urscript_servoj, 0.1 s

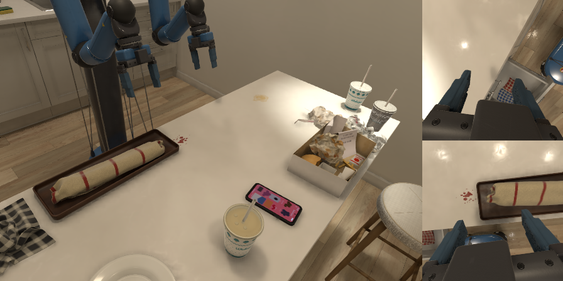R joints -3 16 120 -1 -115 -2, 545 -194 1134, 37 0 -93, 7 -100 3, 94. L joints -11 5 129 -4 -112 -67, 479 155 1096, 37 0 -93, -90 -25 -35, 72. Torso joints 808. Base. Camera 1194 -635 1560, -49 61 -63, 73 68 9
servoj([-0.0561, 0.2874, 2.1019, -0.0245, -2.0058, -0.0353]) # right
rq_move(0) # right
servoj([-0.1864, 0.0796, 2.2450, -0.0697, -1.9530, -1.1722]) # left
rq_move(60) # left
set_torso([0.808])
set_base([0.000, 0.000, 0.0000])

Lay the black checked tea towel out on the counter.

servoj([-0.0512, 0.2869, 2.1023, -0.0205, -2.0052, -0.0391]) # right
servoj([-0.1907, 0.0794, 2.2442, -0.0718, -1.9519, -1.1699]) # left
set_base([0.000, -0.002, -0.0002])
